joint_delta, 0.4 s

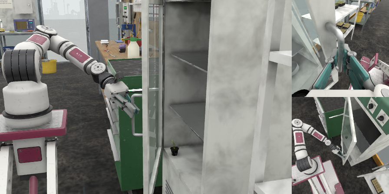R joints 1 79 -70 141 40 10 -117, 163 -379 442, -79 -43 -44, -49 87 1, 11. Torso joints 503. Camera -878 -195 814, 93 -21 -29, -22 -98 -1

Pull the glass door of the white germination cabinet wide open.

R308569467516482735616489 T501
